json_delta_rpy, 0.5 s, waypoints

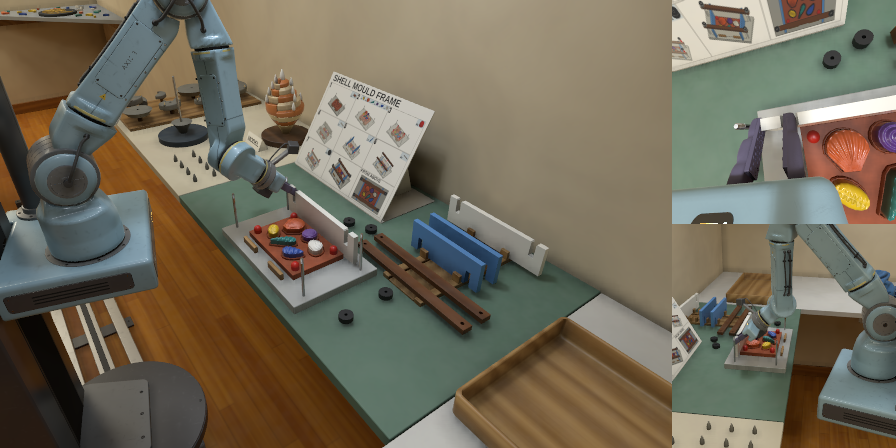R 519 23 95, 72 20 -67, 25 -97 -1, 21. Base. Camera 265 -961 657, 29 78 -55, 94 -35 0

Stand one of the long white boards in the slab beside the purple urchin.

{"arm": {"position": {"x": 0.4, "y": -0.2, "z": -9.3}, "rotation": {"roll": -0.3, "pitch": 0.2, "yaw": 0.0}, "grip": 0.01}, "base": {"forward": -0.1, "left": 0.5, "turn_left": 0.0}}
